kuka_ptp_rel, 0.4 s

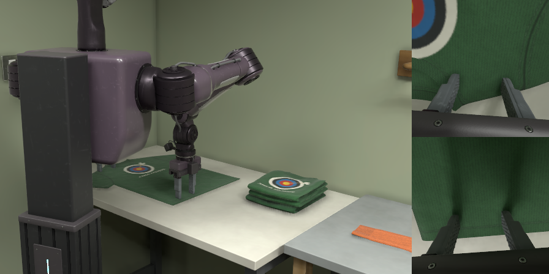R joints 100 20 -128 99 -54 3 -83, 445 -95 796, 0 0 -100, 94 -34 0, 56. L joints 90 34 -119 62 -63 13 11, 587 300 796, 0 0 -100, -94 35 0, 56. Torso joints 711. Base. Camera -1099 -752 1422, 91 34 -25, 36 -93 2

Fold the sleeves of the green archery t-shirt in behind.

R: PTP_REL {A1 -0.49, A2 -0.24, A3 -0.21, A4 -0.72, A5 0.29, A6 -0.01, A7 -0.38}
L: PTP_REL {A1 -0.52, A2 -0.35, A3 -0.08, A4 -0.76, A5 0.36, A6 0.16, A7 -0.24}
